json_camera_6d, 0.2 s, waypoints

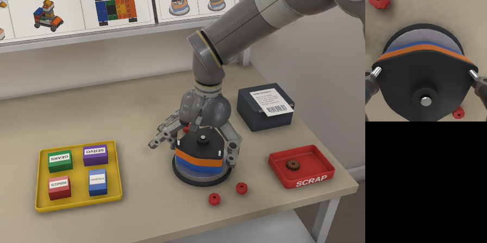R 46 70 993, -4 78 63, -93 -26 26, 121, tips 0 -74 176, 30 114 166, 0 70 178, -30 117 163. Base. Camera 1514, 0 -79 -61
{"arm": {"position": [0.046, 0.070, 0.993], "rotation": [-0.365, 0.572, -0.735, -0.930, -0.259, 0.261], "gripper": 0.121, "thumb": [0.000, -0.074, 0.176], "index": [0.030, 0.114, 0.166], "middle": [0.000, 0.070, 0.178], "ring": [-0.030, 0.117, 0.163]}, "base": [0.000, 0.000, 0.000]}

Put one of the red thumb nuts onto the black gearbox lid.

{"arm": {"position": [0.046, 0.062, 0.987], "rotation": [-0.365, 0.572, -0.735, -0.930, -0.259, 0.261], "gripper": 0.120, "thumb": [0.000, -0.073, 0.176], "index": [0.030, 0.123, 0.159], "middle": [0.000, 0.071, 0.178], "ring": [-0.030, 0.124, 0.158]}, "base": [0.000, 0.000, 0.000]}
